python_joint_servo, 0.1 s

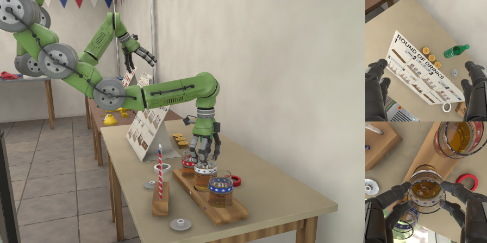R joints 8 37 5 57 138 121 95, 624 -270 141, 0 0 -100, 81 58 0, 48, tips 19 -32 146, 18 32 146, -18 32 146, -18 -31 146. L joints 24 -8 74 74 133 138 -119, 551 381 415, 51 13 -85, 63 -73 26, 126, tips 18 74 147, 18 -74 147, -18 -74 147, -18 74 147. Torso joints 837. Base. Camera 217 -1219 543, 31 92 -25, 94 -33 -1
right.servo_j([0.132, 0.638, 0.081, 0.998, 2.409, 2.120, 1.656])
right.gripper.move(0.048)
right.move_thumb(0.019, -0.032, 0.146)
right.move_index(0.018, 0.032, 0.146)
right.move_middle(-0.018, 0.032, 0.146)
right.move_ring(-0.018, -0.031, 0.146)
left.servo_j([0.419, -0.139, 1.285, 1.290, 2.322, 2.403, -2.073])
left.gripper.move(0.126)
left.move_thumb(0.018, 0.074, 0.147)
left.move_index(0.018, -0.074, 0.147)
left.move_middle(-0.018, -0.074, 0.147)
left.move_ring(-0.018, 0.074, 0.147)
torso.move(0.837)
base.move(0.000, 0.000, 0.000)

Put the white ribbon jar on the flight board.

right.servo_j([0.132, 0.644, 0.064, 0.984, 2.431, 2.081, 1.679])
right.gripper.move(0.033)
right.move_thumb(0.018, -0.007, 0.137)
right.move_index(0.019, -0.004, 0.133)
right.move_middle(-0.017, -0.004, 0.133)
right.move_ring(-0.017, 0.004, 0.133)
